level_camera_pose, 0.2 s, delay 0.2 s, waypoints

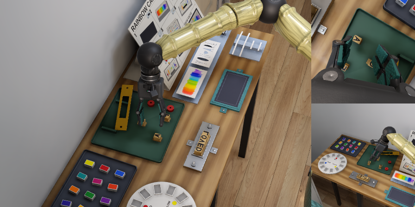R -56 1395 1086, -1 92 -40, -99 5 14, 58. Camera 1472, -2 77 64, 100 3 0
R486849522499592460401505514058

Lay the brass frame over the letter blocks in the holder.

R466851537501593462401505510058
